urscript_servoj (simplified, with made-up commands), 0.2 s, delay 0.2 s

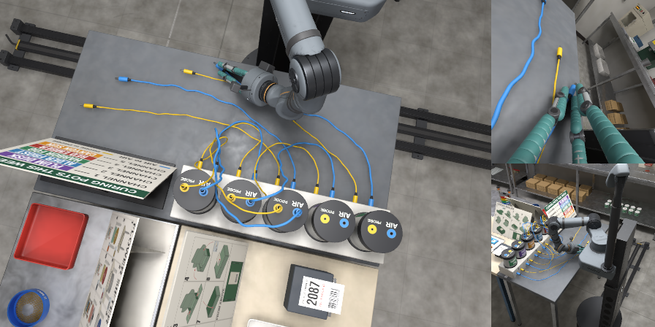R joints 46 -75 85 111 -51 55 -94, 261 -207 21, -45 -75 -49, -25 -42 87, 19. Torso joints 830. Base. Camera 769 -69 1058, -20 -1 -98, -19 98 3
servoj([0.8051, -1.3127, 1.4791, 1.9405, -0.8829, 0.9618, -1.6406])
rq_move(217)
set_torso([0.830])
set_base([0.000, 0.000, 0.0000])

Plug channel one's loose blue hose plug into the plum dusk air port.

servoj([0.8083, -1.3117, 1.4867, 1.9337, -0.8885, 0.9545, -1.6364])
rq_move(255)
set_base([0.000, 0.000, -0.0001])
